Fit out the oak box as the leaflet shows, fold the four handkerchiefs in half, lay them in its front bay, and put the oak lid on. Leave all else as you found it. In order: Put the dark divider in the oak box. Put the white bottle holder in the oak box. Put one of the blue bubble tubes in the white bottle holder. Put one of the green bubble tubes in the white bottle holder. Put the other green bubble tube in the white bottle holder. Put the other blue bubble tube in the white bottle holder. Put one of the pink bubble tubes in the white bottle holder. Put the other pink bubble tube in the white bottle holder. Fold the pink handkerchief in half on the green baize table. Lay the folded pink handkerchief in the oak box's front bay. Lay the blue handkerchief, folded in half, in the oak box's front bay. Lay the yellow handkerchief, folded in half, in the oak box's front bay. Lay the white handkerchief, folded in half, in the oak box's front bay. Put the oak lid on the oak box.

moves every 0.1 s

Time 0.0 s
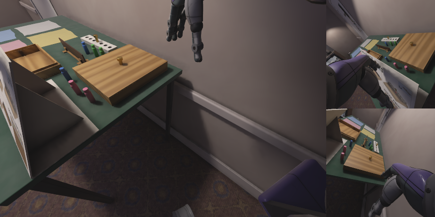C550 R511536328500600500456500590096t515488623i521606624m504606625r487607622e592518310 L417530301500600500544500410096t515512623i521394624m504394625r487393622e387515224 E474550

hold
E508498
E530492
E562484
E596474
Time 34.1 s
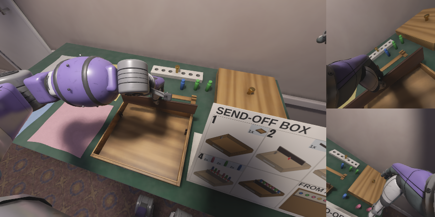C555 R577534303500600500531500595096t515488623i521606624m504606625r487607622e618528239 L493601327500600500471500404001t516463624i522447625m504447624r488449622e411560302 E518555

L479502468e479497486
L484502476
L491506485
L496509494
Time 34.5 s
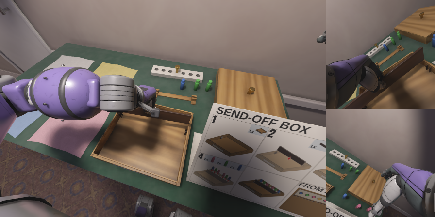C555 R577534303500600500531500595096t515488623i521606624m504606625r487607622e618528239 L487602319500600500471500404001t516463624i522447625m504447624r488449622e404560297 E518555

L499507498
hold
hold
hold
L500501500501501500500
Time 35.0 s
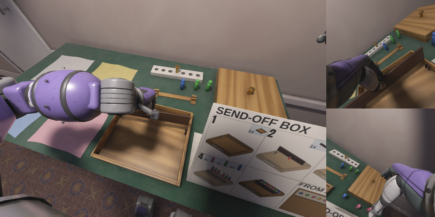C555 R577534303500600500531500595096t515488623i521606624m504606625r487607622e618528239 L487604318500600500471500404001t516463624i522447625m504447624r488449622e404560297 E518555

L500503500501503499500
L500504500501504499500
L500504500501505499500
L500503499501505498500t499484495i498511496m500502500
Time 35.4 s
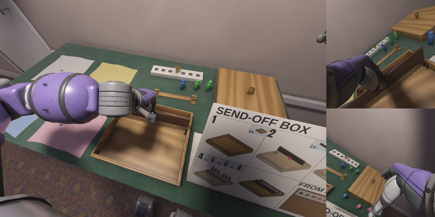C555 R577534303500600500531500595096t515488623i521606624m504606625r487607622e618528239 L487605318501600501465502406001t516463624i522447625m504447624r488449622e402560295 E518555

L500503499501504498500
L500502500501502499500
hold
hold
hold
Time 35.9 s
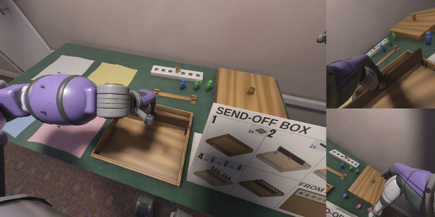C555 R577534303500600500531500595096t515488623i521606624m504606625r487607622e618528239 L487606318503600502463503407001t515463624i520446626m504447625r488449622e400559294 E518555

L500500499500501499500
L500500499501502499500
L500500499501503499500
L500501499501502499500
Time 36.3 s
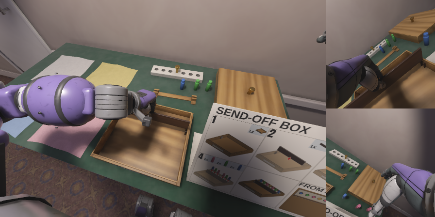C555 R577534303500600500531500595096t515488623i521606624m504606625r487607622e618528239 L487606318504600503460505409001t515463624i520446626m504447625r488449622e399559293 E518555

L500503499
L500505500500500499500
L500506500
L500506500
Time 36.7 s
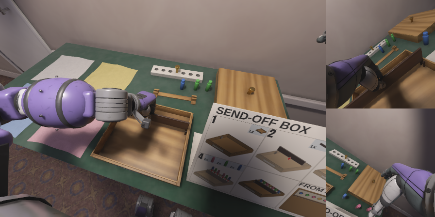C555 R577534303500600500531500595096t515488623i521606624m504606625r487607622e618528239 L487608318505600503460505409001t515463624i520446626m504447625r488449622e399559292 E518555

hold
hold
hold
L500502500
L500505500
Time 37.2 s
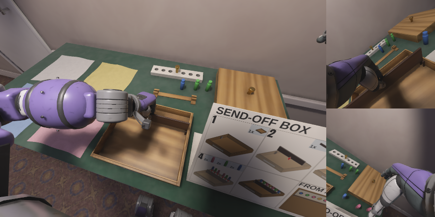C555 R577534303500600500531500595096t515488623i521606624m504606625r487607622e618528239 L487609318505600504460505409001t515463624i520446626m504447625r488449622e399560292 E518555

L500506500
L500506500
L500506500
L500506500
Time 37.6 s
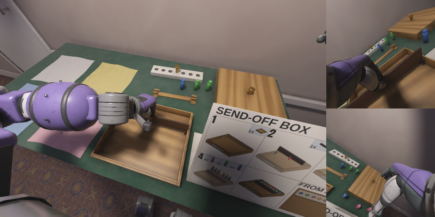C555 R577534303500600500531500595096t515488623i521606624m504606625r487607622e618528239 L487612318505600503460505409001t515463624i520446626m504447625r488449622e399561291 E518555

L500506500
L499506500
L499506500
L500506500
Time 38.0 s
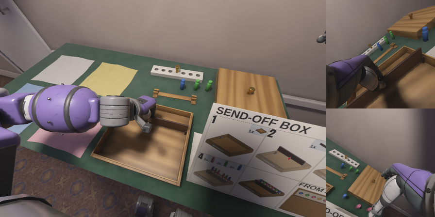C555 R577534303500600500531500595096t515488623i521606624m504606625r487607622e618528239 L487614318505600503460505409001t515463624i520446626m504447625r488449622e399562291 E518555

L500506500
L500506500
L500506500
L500505500i500512495
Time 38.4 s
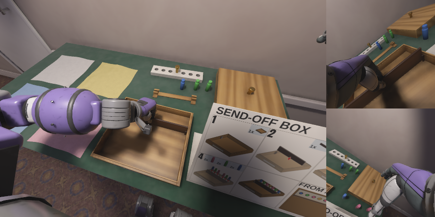C555 R577534303500600500531500595096t515488623i521606624m504606625r487607622e618528239 L487617318505600503460505409001t515463624i520446626m504447625r488449622e399563290 E518555

L500503500
hold
hold
L500502500t499487495i500509496m500501499
Lt498499500i501494502m499493502
